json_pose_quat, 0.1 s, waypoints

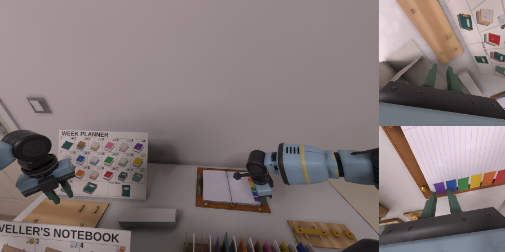R 434 -445 28, -12 -28 -95, 92 -38 0, 27. L 567 277 174, 0 0 -100, 37 -93 0, 24. Base. Camera 170 -28 598, 83 -27 -49, -31 -95 0
{"right": {"position": [0.434, -0.445, 0.028], "rotation": [0.085, 0.822, 0.548, -0.130], "gripper": 0.027}, "left": {"position": [0.567, 0.277, 0.174], "rotation": [0.002, -0.982, -0.187, 0.000], "gripper": 0.024}, "base": [0.000, 0.000, 0.000]}

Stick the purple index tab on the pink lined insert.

{"right": {"position": [0.428, -0.435, 0.031], "rotation": [0.087, 0.820, 0.550, -0.129]}, "left": {"position": [0.567, 0.276, 0.174]}}
